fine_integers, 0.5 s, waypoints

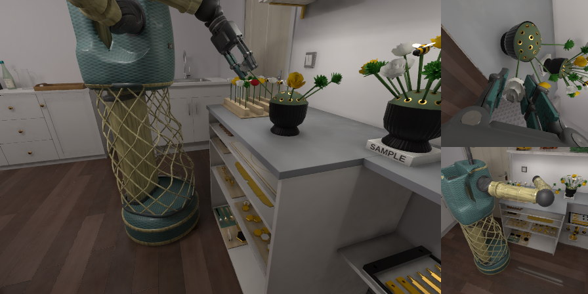R 651 -373 1121, 60 -2 -80, 76 -27 59, 33. Base. Camera 734 -1091 1146, -22 89 -40, 97 23 -1
65116,-37325,112056,21124,15969,6912,3324,0,0,0

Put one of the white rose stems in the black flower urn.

66518,-37808,110938,21119,15968,6890,3226,0,0,-4
